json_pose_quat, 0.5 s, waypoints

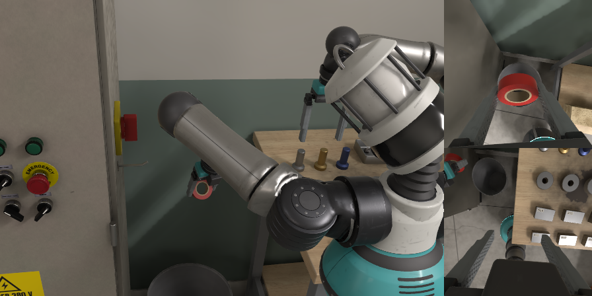R 339 12 1184, 0 0 -100, 0 -100 0, 80. L 493 263 912, 39 11 -91, 26 -97 0, 61. Camera -507 445 1739, 81 -19 -56, -18 -98 7
{"right": {"position": [0.339, 0.012, 1.184], "rotation": [0.000, -1.000, 0.001, 0.000], "gripper": 0.080}, "left": {"position": [0.493, 0.263, 0.912], "rotation": [0.028, -0.970, -0.129, -0.204], "gripper": 0.061}}

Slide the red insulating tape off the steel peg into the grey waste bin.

{"right": {"position": [0.339, 0.012, 1.063]}, "left": {"position": [0.493, 0.263, 0.791], "rotation": [0.028, -0.970, -0.130, -0.205], "gripper": 0.051}}
